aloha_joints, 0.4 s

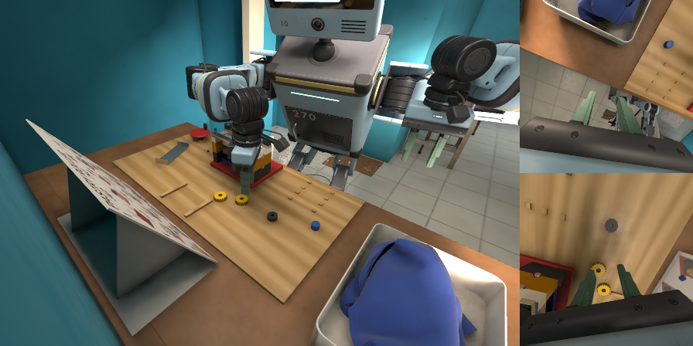R joints 131 10 -88 75 -86 94 -45, 575 -14 94, 0 0 -100, 94 35 0, 39. L joints 147 71 -84 123 -69 108 -123, 399 334 196, 0 0 -100, 2 -100 0, 39. Torso joints 265. Base. Camera 1000 271 470, -72 -42 -55, -52 86 2
[2.563, 1.239, -1.466, 2.150, -1.207, 1.881, -2.150, 0.35, 2.283, 0.173, -1.540, 1.309, -1.500, 1.636, -0.790, 0.35, 0.265, 0.000, 0.000, 0.000]

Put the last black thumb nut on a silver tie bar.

[2.564, 1.237, -1.466, 2.151, -1.206, 1.881, -2.147, 0.35, 2.282, 0.174, -1.540, 1.311, -1.500, 1.635, -0.790, 0.35, 0.265, 0.000, 0.053, -0.001]
